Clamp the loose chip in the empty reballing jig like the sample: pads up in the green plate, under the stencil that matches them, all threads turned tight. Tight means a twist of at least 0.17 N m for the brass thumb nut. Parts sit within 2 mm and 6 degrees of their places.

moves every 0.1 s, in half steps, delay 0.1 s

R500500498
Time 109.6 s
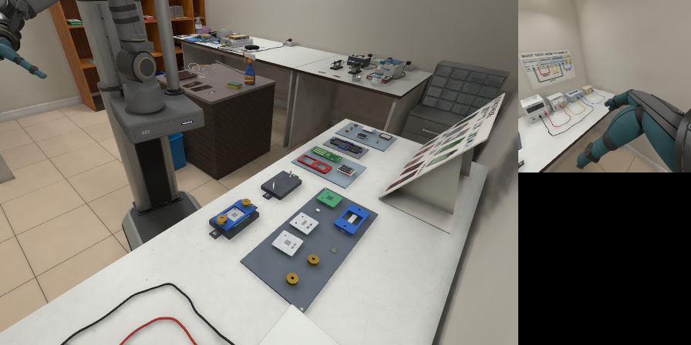C536 R374547393572560467463493407081t513490603i518589604m503590605e394499492

B504499503
B515497510
B529495519
B542493527
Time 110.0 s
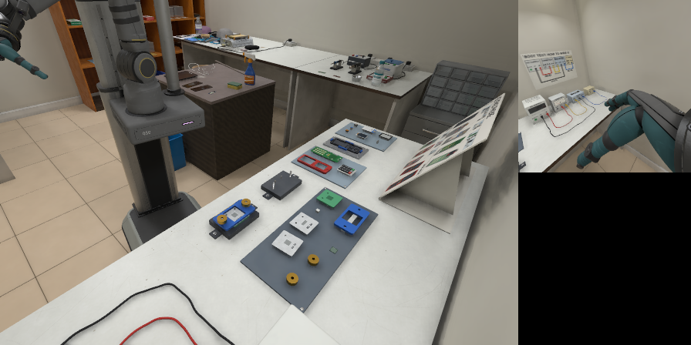C536 R378546389573560468465492407081t513490603i518589604m503590605e395499490

B551491533
B557490538
B559490540
B557490538
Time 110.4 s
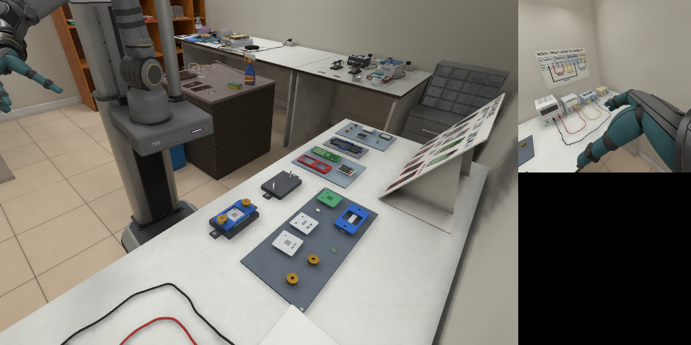C536 R401547367576560476475493403081t513490603i518589604m503590605e406499471

B551491533
B542493527
B529495520
B515497510
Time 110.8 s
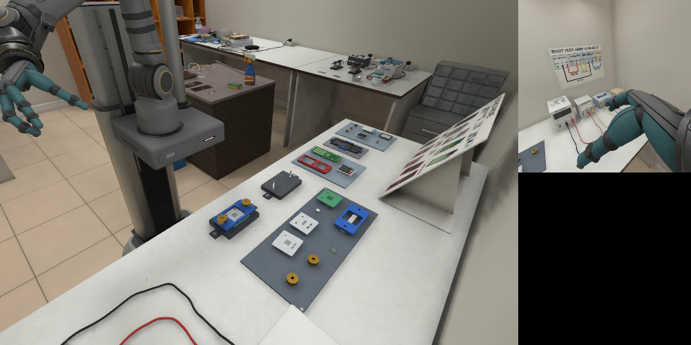C536 R424547349578561483485493401081t513490603i518589604m503590605e421499451

hold
hold
hold
hold
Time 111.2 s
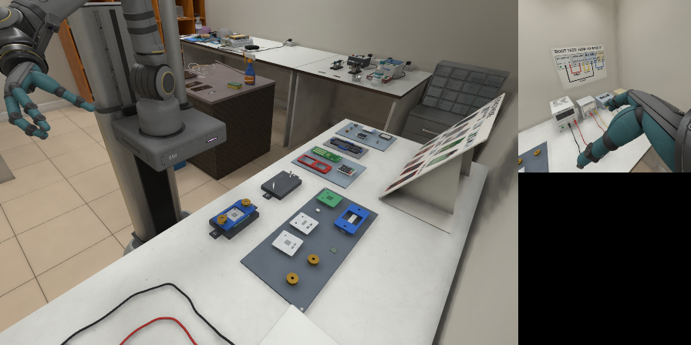C536 R425547349578560484485493401081t513490603i518589604m503590605e421499450

hold
hold
R504500499500498502500
R511502498499496504500
R519506497499492506500
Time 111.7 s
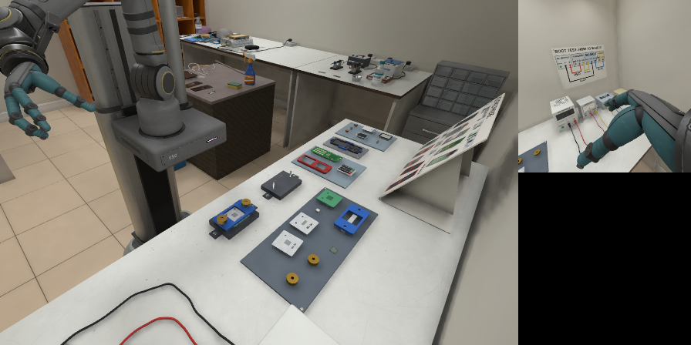C536 R426547349578561484486492401081t513490603i518589604m503590605e421499450

R527508499497490508500
R533510500496486511500
R540512501495484515500
R549514501493480517500
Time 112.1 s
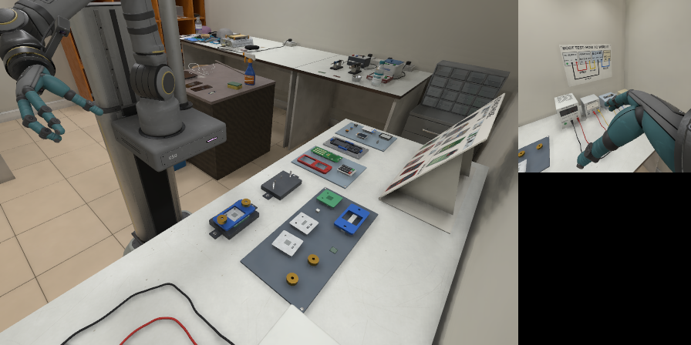C536 R431549349575566489494489401081t513490603i518589604m503590605e422499450

R555516502492476519500
R560518503490472521500
R566520506490470523500
R572522509487466526500e495500495
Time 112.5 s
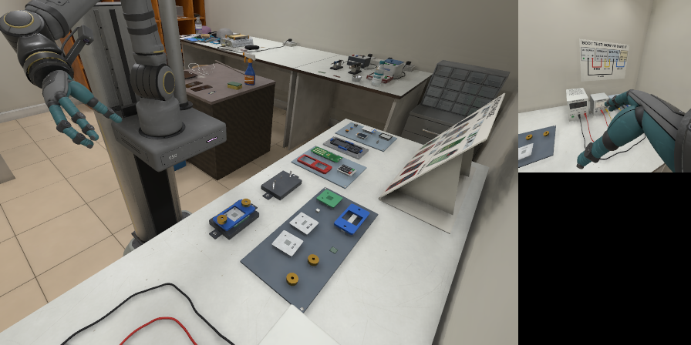C536 R439552350568573495509485402081t513490603i518589604m503590605e422499449

R579524513485464528500
R587526516482460529500
R590528521480456529500
R591528525478454531500
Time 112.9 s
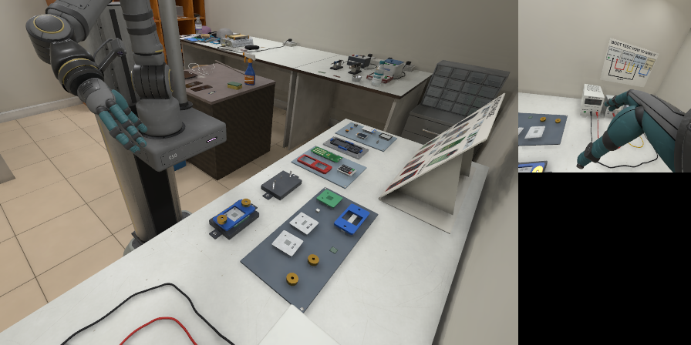C536 R453556353555583502533480408081t513490603i518589604m503590605e422499449

R594528530476450532500
R599528535472448531500
R600526541470444531500
R601526547468442531500
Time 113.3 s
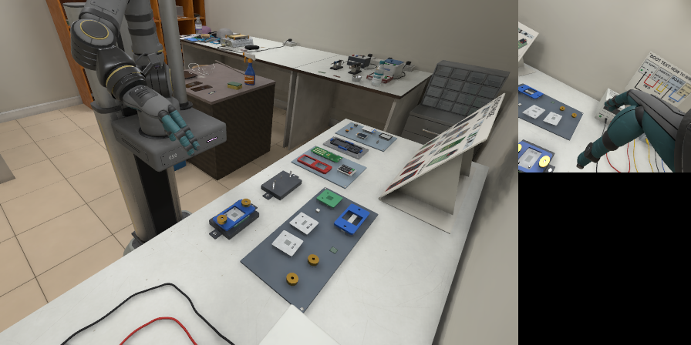C536 R469562358537593502563476427081t513490603i518589604m503590605e423499447

R602526551464440530500
R603526558462436530500
R602524564460434529500
R603522570456432529500
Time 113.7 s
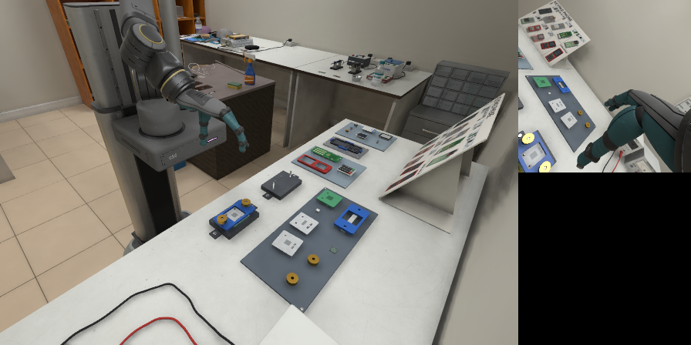C536 R486567367520598492590479461081t513490603i518589604m503590605e425499447

R602520576455430526500
R601516582453428522500
R598514587452428520500
R590522586451430522500e523502506
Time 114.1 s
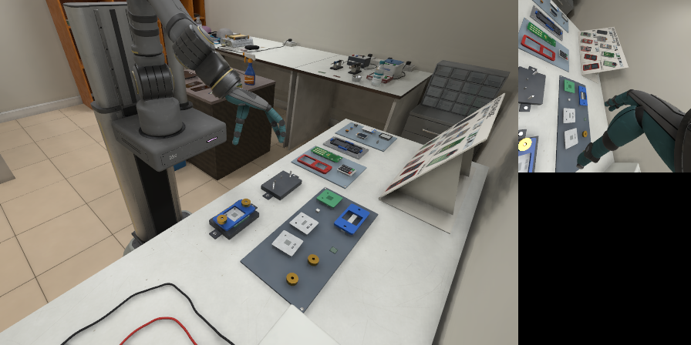C536 R504570380512595471599490507081t513490603i518589604m503590605e428499446

R550566548460452531500e557508512
R486616485472488544500e600518520
R424650427477522557500e639532532
R369654384474546566500e665548545
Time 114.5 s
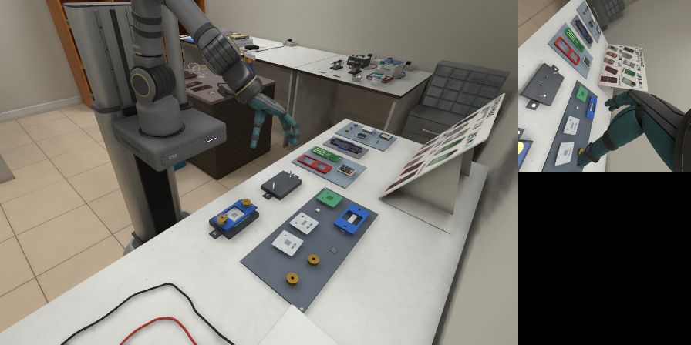C536 R509584385503591459596509527081t513490603i518589604m503590605e437501445

R328618361466564565500e665564555
R319562367464568552500e642574548
R335524392467570535500e616580534
R352506412466578518500e604588529
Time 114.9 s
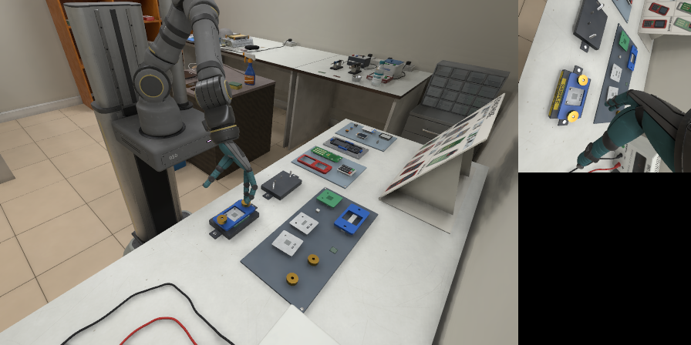C536 R478599362457576452590542486081t513490603i518589604m503590605e463512453

R371488426461584501500e594596530
R390470437454586485500e584602528
R403450441446580474500e574606528
R422434449441572469500e562608528
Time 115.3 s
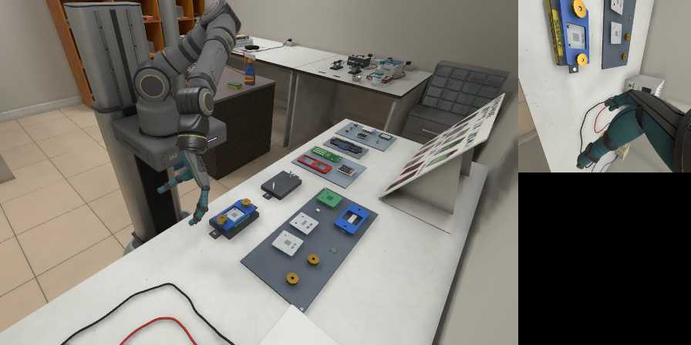C536 R459596352438568460574532441081t513490603i518589604m503590605e475524456

R455426459437556464500e549610531
R513430476441536457500e536612545
R588450498449512448500e522612567
R660476525460490440500e505610584
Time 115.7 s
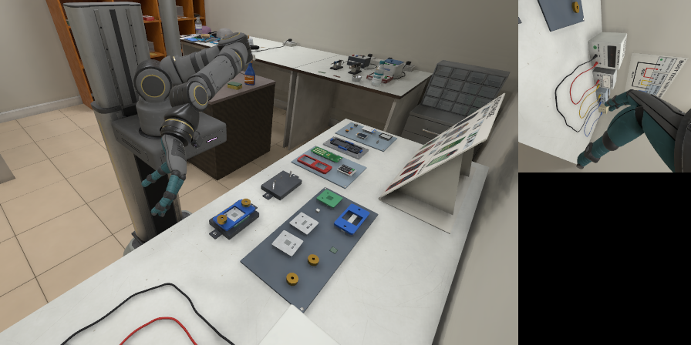C536 R457582346444568452553485417081t513490603i518589604m503590605e486548465

R707498556472472434500e486604599
R723512584484460434500
R713516602493456438500
R692518615501454441500e453598581
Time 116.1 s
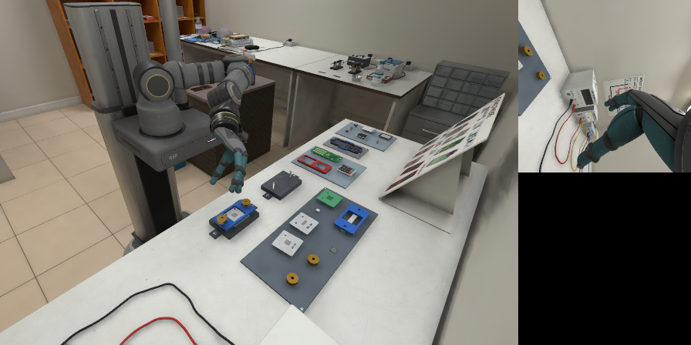C536 R491582355478574436556456430081t513490603i518589604m503590605e484560479

R669516621506456446500e449606566
R646516622509458453500e445602555
R625514618512460457500e447574545
R602514610513464464500e451560536
